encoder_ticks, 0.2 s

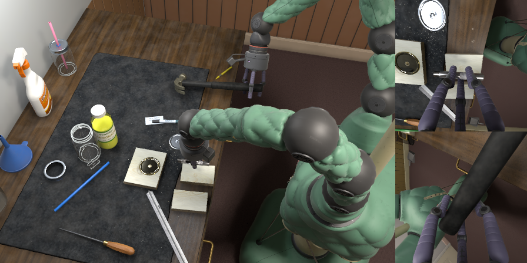R joints 6 19 12 108 13 54 95, 428 -126 64, -19 53 -83, 91 -22 -35, 49. L joints 6 8 14 111 -16 44 147, 455 233 86, 6 -15 -99, -61 -79 9, 22. Torso joints 49. Camera 141 778 1114, 29 -51 -81, -87 -50 0
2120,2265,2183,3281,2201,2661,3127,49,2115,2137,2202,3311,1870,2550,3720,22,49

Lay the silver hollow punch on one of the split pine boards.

2079,2245,2199,3334,2095,2540,3196,39,2073,2146,2214,3316,1775,2578,3755,0,50
